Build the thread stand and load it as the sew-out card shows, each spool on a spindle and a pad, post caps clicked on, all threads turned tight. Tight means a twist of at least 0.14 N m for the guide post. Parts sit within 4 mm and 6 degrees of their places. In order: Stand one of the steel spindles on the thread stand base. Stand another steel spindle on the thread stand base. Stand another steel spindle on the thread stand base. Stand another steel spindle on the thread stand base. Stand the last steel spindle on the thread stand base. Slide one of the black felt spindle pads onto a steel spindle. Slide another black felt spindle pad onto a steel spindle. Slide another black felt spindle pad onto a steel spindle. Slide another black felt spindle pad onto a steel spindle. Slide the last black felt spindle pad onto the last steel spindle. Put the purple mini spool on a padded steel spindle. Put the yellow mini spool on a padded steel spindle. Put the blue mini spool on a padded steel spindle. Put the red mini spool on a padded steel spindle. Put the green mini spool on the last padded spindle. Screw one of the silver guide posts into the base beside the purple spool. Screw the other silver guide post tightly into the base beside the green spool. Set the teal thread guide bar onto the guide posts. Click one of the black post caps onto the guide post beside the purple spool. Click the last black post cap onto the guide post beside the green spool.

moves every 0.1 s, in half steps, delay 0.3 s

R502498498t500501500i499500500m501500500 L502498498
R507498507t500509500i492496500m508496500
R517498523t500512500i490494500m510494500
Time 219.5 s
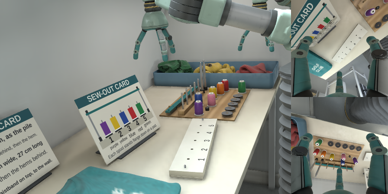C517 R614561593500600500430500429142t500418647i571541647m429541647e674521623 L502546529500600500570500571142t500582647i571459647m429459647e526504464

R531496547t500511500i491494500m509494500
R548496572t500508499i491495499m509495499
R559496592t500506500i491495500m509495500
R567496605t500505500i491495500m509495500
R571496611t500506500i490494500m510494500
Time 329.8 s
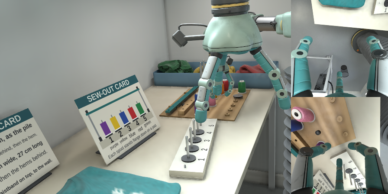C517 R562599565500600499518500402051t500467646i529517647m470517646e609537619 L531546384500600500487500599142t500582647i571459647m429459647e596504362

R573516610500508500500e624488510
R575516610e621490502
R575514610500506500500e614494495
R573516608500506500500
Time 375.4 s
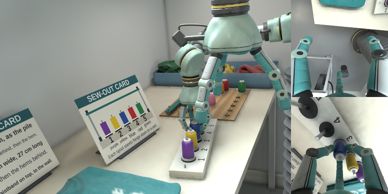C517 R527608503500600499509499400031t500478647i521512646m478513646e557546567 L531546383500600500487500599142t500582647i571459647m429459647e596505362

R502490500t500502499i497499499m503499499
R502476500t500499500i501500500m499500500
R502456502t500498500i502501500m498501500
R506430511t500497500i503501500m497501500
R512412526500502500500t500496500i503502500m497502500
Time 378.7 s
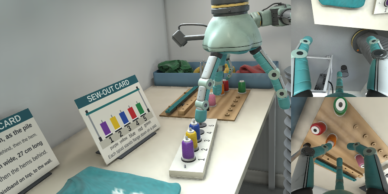C517 R580600632500600499470499405046t500469647i527515647m473516647e651533624 L531546384500600500487500599142t500582647i571459647m429459647e596505362

R512512526
hold
hold
hold
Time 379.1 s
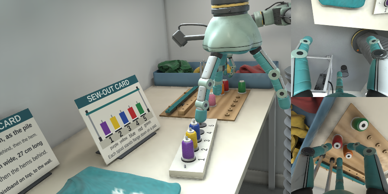C517 R587602647500600499467499406046t500469647i527515647m473516647e653532624 L531546384500600500487500599142t500582647i571459647m429459647e596505362

hold
hold
R503496496
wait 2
R503496496
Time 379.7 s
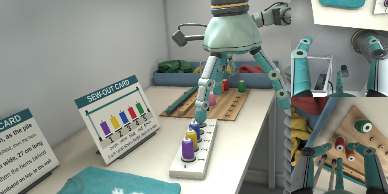C517 R588603649500600500466500406046t500469647i527515647m473516647e653532624 L531546384500600500487500599142t500582647i571459647m429459647e596505362

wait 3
R502508498
R500522498500500502500
R500536498
R500544498e490518503
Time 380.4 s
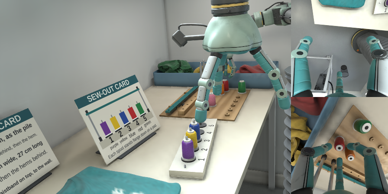C517 R588603648500600500466500406046t500469647i527515647m473516647e653532624 L531546384500600500487500599142t500582647i571459647m429459647e596505362

R502542498e490516503
R502534498e490514503
R502518498e492506503
R502506498e493502503
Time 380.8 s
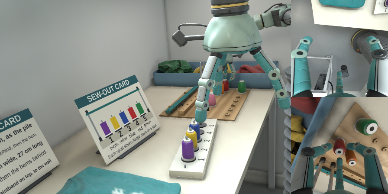C517 R587610648500600500466500406046t500469647i527515647m473516647e652533624 L531546384500600500487500599142t500582647i571459647m429459647e596505362

Re496502501
hold
hold
hold
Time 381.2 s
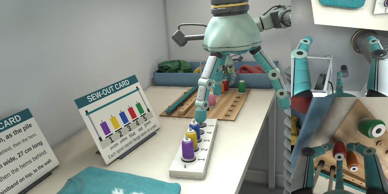C517 R588613648500600500466500406046t500469647i527515647m473516647e651535624 L531546384500600500487500599142t500582647i571459647m429459647e596505362

Rt500506500i495497500m504497500
R502498498
Rt500506500m504497500
Rt500506500i495497500m504498500
Rt500506500i495497500m504498500
Rt500500499i498499500m501500500
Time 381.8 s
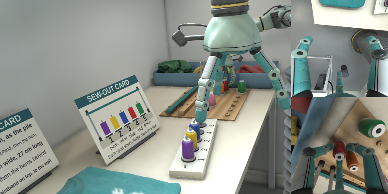C517 R587613648500600500466500406039t500473647i524514647m476514647e651535624 L531546384500600500487500599142t500582647i571459647m429459647e596505362

Rt500504498i495497498m505497498
Rt500507497i491495496m509494496
Rt500510496i488493494m512493494
hold
Rm511493495
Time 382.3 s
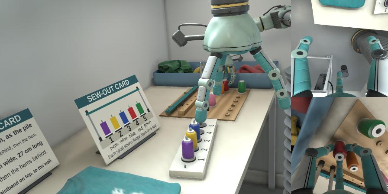C517 R588613648500600500466500406033t500476647i521512647m478513647e651535624 L531546384500600500487500599142t500582647i571459647m429459647e596505362

Ri489494495
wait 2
R502486498
R502470498
R501440496
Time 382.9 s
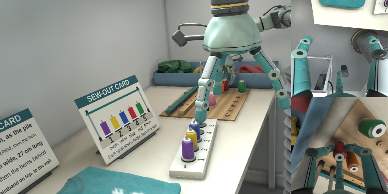C517 R588614648500600500466500406031t500477646i520512647m478512646e651535624 L531546384500600500487500599142t500582647i571459647m429459647e596505362

R499412492
R490398470500498500500
R475402438500496500500e498484500
R461422405500492500500e484492502
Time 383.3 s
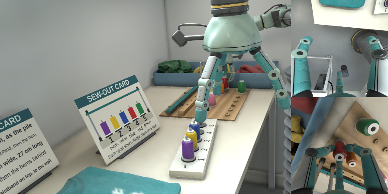C517 R587608648499600500466500406031t500477646i520512647m478512646e652534624 L531546384500600500487500599142t500582647i571459647m429459647e596505362

R454442386500490500500e469500504
R449460377498490498500
R450470375498488500500
R448474373498488500500
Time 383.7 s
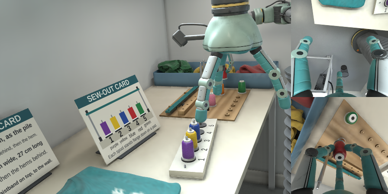C517 R583593638499600500469500405031t500477646i520512647m478512646e653531624 L531546384500600500487500599142t500582647i571459647m429459647e596505362

R450474373500488500500
R448474371500488500500
R448474371500486500500
R448476371498486500500
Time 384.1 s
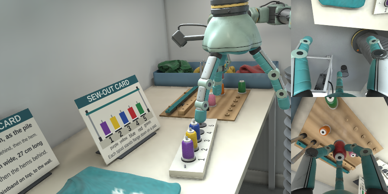C517 R574588616500600500475500403031t500477646i520512647m478512646e646531624 L531546384500600500487500599142t500582647i571459647m429459647e596505362

R448476373498486500500
R448476373498486500500
R448474373500486502500e373512467
R450474371500486502500e373504459 Le495500503
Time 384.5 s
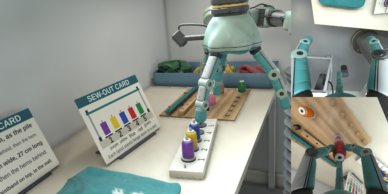C517 R564584595500600500483500401031t500477646i520512647m478512646e631533624 L531546384500600500487500599142t500582647i571459647m429459647e596505362

R450474371500486500500
R450476373500486500500
R448474373500486500500
R448474373498488500500
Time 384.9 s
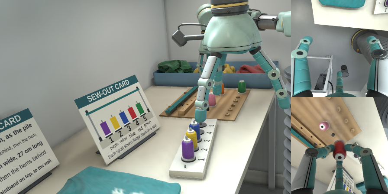C517 R555580573500600500491500400031t500477646i520512647m478512646e610535619 L531546384500600500487500599142t500582647i571459647m429459647e596505362

R448474373498488500500
R450476373498488502500
R450476373500488502500
R452476376500490502500
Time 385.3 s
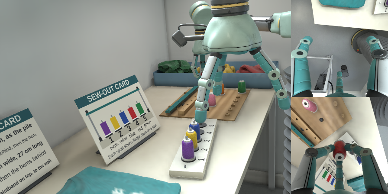C517 R546576551500600500499500400031t500477646i520512647m478512646e589534608 L531546384500600500487500599142t500582647i571459647m429459647e596505362

R453478382500490500500
R460486401500492500500
R472498429
R486506459
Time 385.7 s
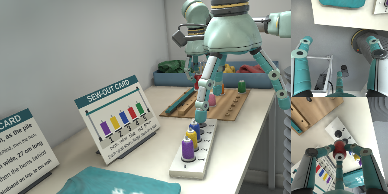C517 R537573530500600500506500400031t500477646i520512647m478512646e571532592 L531546383500600500487500599142t500582647i571459647m429459647e596505362

hold
hold
hold
hold
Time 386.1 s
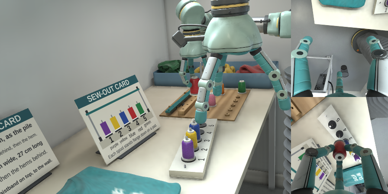C517 R532572518500600500509500400031t500477646i520512647m478512646e562531579 L531547383500600500487500599142t500582647i571459647m429459647e596505362

hold
hold
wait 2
R502498502
hold
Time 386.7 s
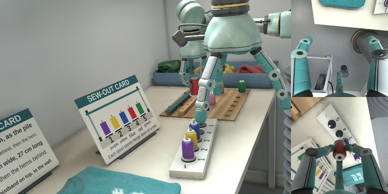C517 R532573518500600500509500400031t500477646i520512647m478512646e562531579 L531546383500600500487500599142t500582647i571459647m429459647e596505362

R502498502
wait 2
R504516503
R504536503
R504560503i488494494m511494496
R504572503
R504568503
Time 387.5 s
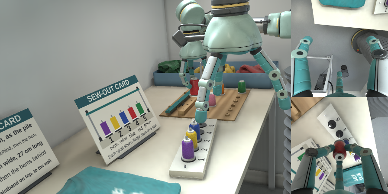C517 R532574518500600500509500400031t500477646i520512647m478512646e562532579 L531546383500600500487500599142t500582647i571459647m429459647e596505362

R504556503
R502538500
R502526500
R504522501
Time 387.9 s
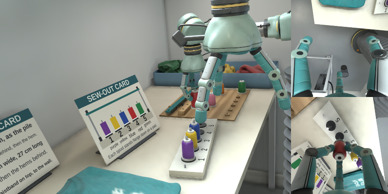C517 R532586518500600500509500400031t500477646i520512646m478512646e563539580 L531546383500600500487500599142t500582647i571459647m429459647e596505362

R504526501
R502538500
R502558500
R502574502
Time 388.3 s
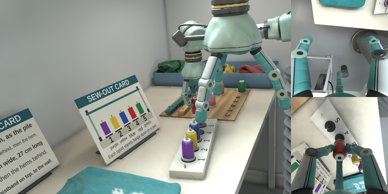C517 R532591518500600500509500400031t500478646i520512646m478512646e563543581 L531546383500600500487500599142t500582647i571459647m429459647e596505362

R500566502
R504554501
R504538501t500507498m513495495
R502524500
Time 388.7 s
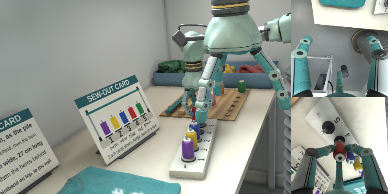C517 R532601518500600500509500400031t500478646i520512646m477512647e564549581 L531547383500600500487500599142t500582647i571459647m429459647e596505362

R502514500
hold
hold
hold
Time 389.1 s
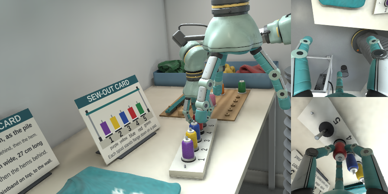C517 R532608518500600500509500400031t500478646i520512646m478512647e565554581 L531546383500600500487500599142t500582647i571459647m429459647e596505362

hold
R502496500t500504499i494497498m507498498
R502490500t500501500i499500500m501500500
R502474500t500498500i501501500m499501500
R502454502t500497500i502501500m498501500
R508428511t500496499i503501499m497502499
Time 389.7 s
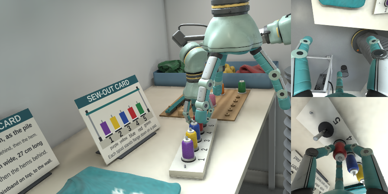C517 R532608518500600500509500400031t500478647i520512646m477512647e565554581 L531546383500600500487500599142t500582647i571459647m429459647e596505362

R518412527t500494500i505503500m496503500
R538426558500502500500t500495500i504502500m498502500
R558454589m499501500
R573484612500504500500t500498500
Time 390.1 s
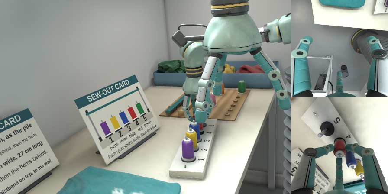C517 R532602519500600500509500400037t500475647i523513646m475513647e565550581 L531546383500600500487500599142t500582647i571459647m429459647e596505362

R578500619500504500500
R579506621500506500500
R578506619
R578506619500506498500
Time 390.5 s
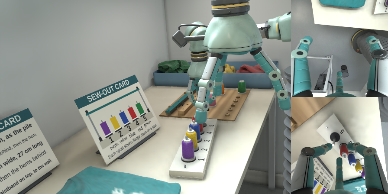C517 R540593531500600500508500400045t500470647i526515646m473515647e573545593 L531546383500600500487500599142t500582647i571459647m429459647e596505362

R578506619500506498500
R578506619500506498500
R578506619500506500500
R578506619500506500500
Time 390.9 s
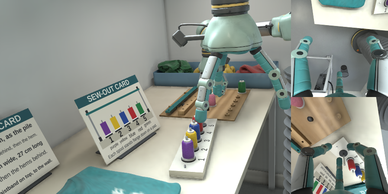C517 R553594552499600500505500400045t500469647i526515646m473515647e593543610 L531546384500600500487500599142t500582647i571459647m429459647e596505362

R580506619500506500500
R580506617502506500500
R578506617502506500500
R578506617e623452500
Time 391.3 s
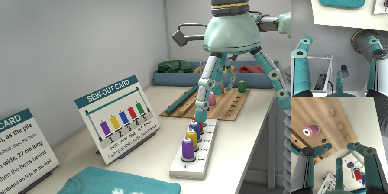C517 R566596572500600499501499400045t500469647i526515646m473515647e618537621 L531546384500600500487500599142t500582647i571459647m429459647e596505362

R578506619500506500500e618462493
R578506619500506500500
R578506619500506500500
R578506619
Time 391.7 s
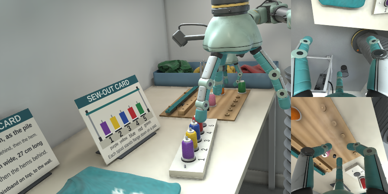C517 R578597590500600500498500400045t500469647i526515646m473515647e642527624 L531546384500600500487500599142t500582647i571459647m429459647e596505362

R578506617502504500500
R575506612502504500500
R570508603502504500500e547492485
R553512579
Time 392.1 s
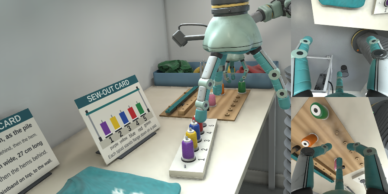C517 R592599613500600499495499400045t500469647i526515646m473515647e660521621 L531546384500600500487500599142t500582647i571459647m429459647e596505362

R535516552500502500500
R517512525
hold
hold
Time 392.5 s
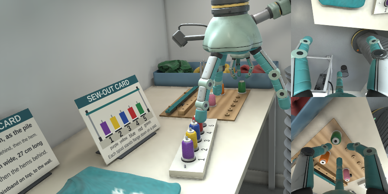C517 R604601631499600499493499400045t500469647i526515646m473515647e669519618 L531546384500600500487500599142t500582647i571459647m429459647e596505362

hold
hold
hold
hold
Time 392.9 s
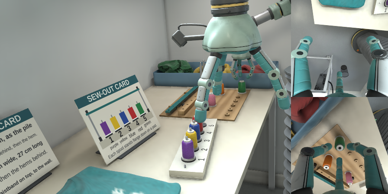C517 R605603635500600499492499400045t500469647i526515646m473515647e670519618 L531546384500600500487500599142t500582647i571459647m429459647e596505362

R503496496
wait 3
R502510498
R502522498
R500538498
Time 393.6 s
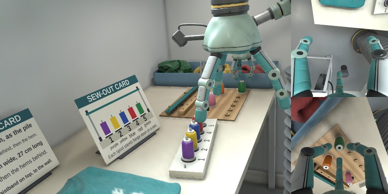C517 R606603634500600499492499400045t500469647i526515646m473515647e670519618 L531546384500600500487500599142t500582647i571459647m429459647e596505362

R500542498
R500542498
R502532498502500500500
R502520498
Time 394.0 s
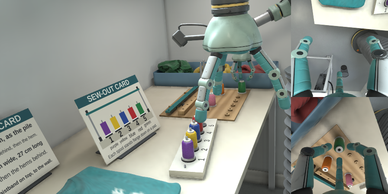C517 R606606634500600499492499400045t500469647i526515646m473515647e669521619 L531546384500600500487500599142t500582647i571459647m429459647e596505362

hold
hold
hold
Rt500504500i497498501m504498500
